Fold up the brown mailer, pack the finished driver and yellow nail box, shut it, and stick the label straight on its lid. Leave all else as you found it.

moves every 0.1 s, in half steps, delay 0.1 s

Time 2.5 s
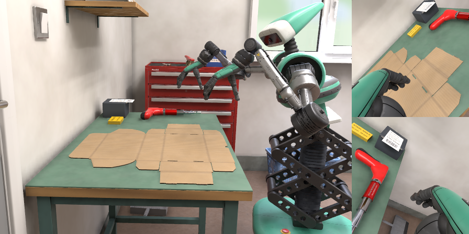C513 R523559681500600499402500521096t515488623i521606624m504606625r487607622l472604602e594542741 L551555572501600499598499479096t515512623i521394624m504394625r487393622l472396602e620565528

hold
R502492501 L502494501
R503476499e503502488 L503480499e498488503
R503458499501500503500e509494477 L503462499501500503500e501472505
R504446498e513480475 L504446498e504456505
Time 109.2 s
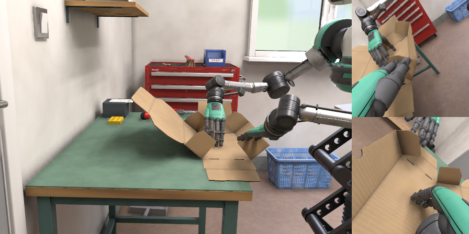C513 R546590550499600497496497400096t515490622i521606624m504606625r487607622l472605602e615548618 L572584478496599517522517404030t556396574i527357597m504347601r482355597l460377585e656542423

L498500499
hold
hold
hold
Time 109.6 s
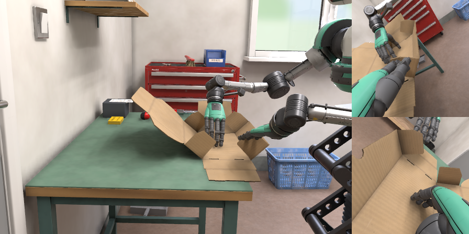C513 R546590550499600497496497400096t515490622i521606624m504606625r487607622l472605602e615548618 L572584478495598517523517404030t556396574i527357597m504347602r482355597l460377585e656542423

R501512503
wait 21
R501514503 L499462495
R501516503 L496424491501500498500
L490414494502500497500
L480432502506500494500
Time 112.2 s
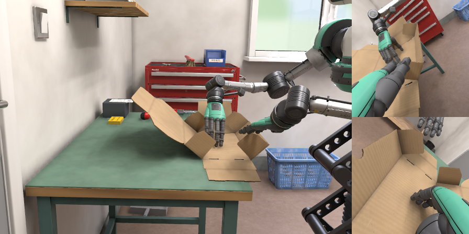C513 R546590550499600497496497400096t516490622i521606624m504606625r487607622l472605602e615548618 L572574477496598517523518404030t556396574i527357597m504347602r482355597l460377585e655538421

L455468520514500488500
Rm500496502 L432502539523500481500
L418520551527502479500
R501516503 L419524554529502480500
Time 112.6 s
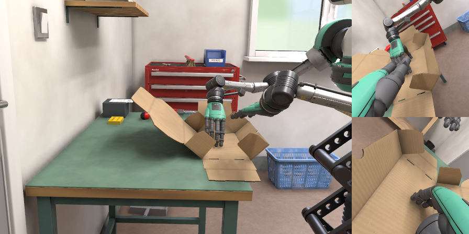C513 R546590550499600497496497400096t515490622i521606624m504606625r487607622l472605602e615548618 L563569482505596529525526407030t556396574i527357597m504347602r482355597l460377585e639543428

L419524554529500480500
L421524553527500479500
L420524552527500479500
Rm499497501 L426524549525500482500
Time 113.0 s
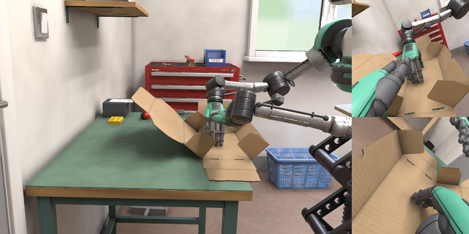C513 R546590550499600496496496400096t516490622i521606624m504606626r487607622l472605602e615548618 L547573493520586547530540413030t556396574i527357597m504347602r482355597l460377585e620547444

L452516534516500489500
Rm499497500
hold
hold
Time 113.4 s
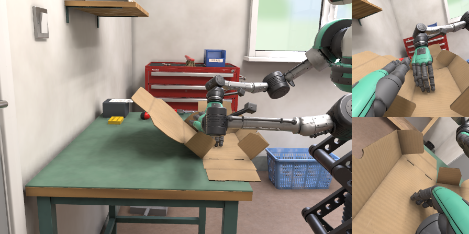C513 R546590550499600497496497400096t516490622i521606624m504606625r487607622l472605602e615548618 L539575499526579555532546418030t556396574i527357597m504347602r482355597l460377585e613546452

Rt498503501
Rm500497501
L497502501
L497502501
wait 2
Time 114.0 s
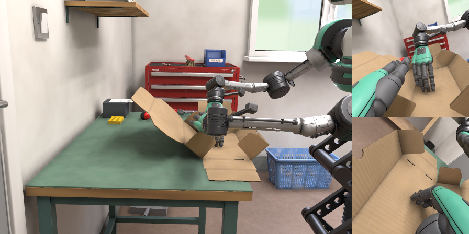C513 R546591549499600497496497400096t515489623i521606624m504606625r487607622l472605602e615548618 L539576499526580555533546418030t556396574i527357597m504347602r482355597l460377585e613546452

L497502501
hold
Rm500498501
Rm500498502
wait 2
Rm500498501
hold
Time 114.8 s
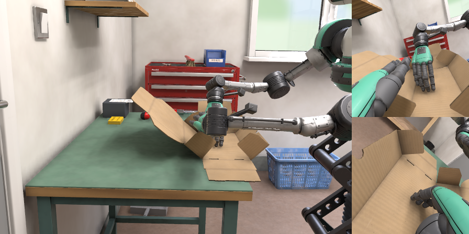C513 R546590550499600496496496400096t515490623i521606624m504606626r487607622l472605602e615548618 L539576499526580555533546418030t556396574i527357597m504347602r482355597l460377585e613546452

Rm500499501
hold
hold
Rm500499500
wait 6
Rm500499501
hold
hold
hold
R501516503
hold
L499512502
Rm500500501 L502540501
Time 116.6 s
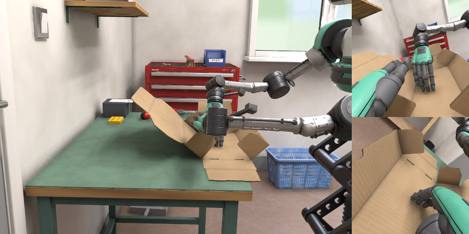C513 R546590550499600497496497400096t515490623i521606624m504606625r487607622l472605602e615548618 L539576499526580555533546418030t556396574i527357597m504347602r482355597l460377585e613546452

L508556502
L519542500
L528520496500504500500
Rm499500500 L534506490500512500500l501503503
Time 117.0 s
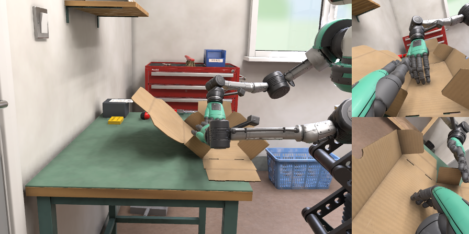C513 R546590550499600497496497400096t516490623i521606624m504606626r487607622l472605602e615548618 L543584499526580555532547417030t556396574i527357597m504347602r482355597l460376584e616549452

L538506488498520499500l500503503
L537508485498526499500l500502502
L534512483499530497500l499500500
L530518481499530497500
